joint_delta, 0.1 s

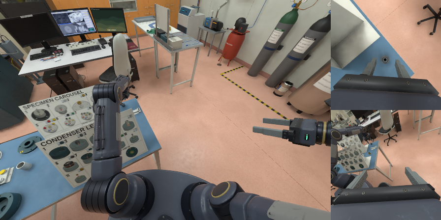R joints 46 -14 -4 109 39 87 91, 313 -327 364, 49 66 -58, 60 -73 -32, 110. L joints 3 62 -23 50 -21 58 -105, 647 418 65, 6 34 -94, 98 -19 -1, 54. Torso joints 568. Base. Camera 49 8 727, 63 7 -77, 11 -99 0

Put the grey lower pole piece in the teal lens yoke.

L502502500499500497499500 B500500500
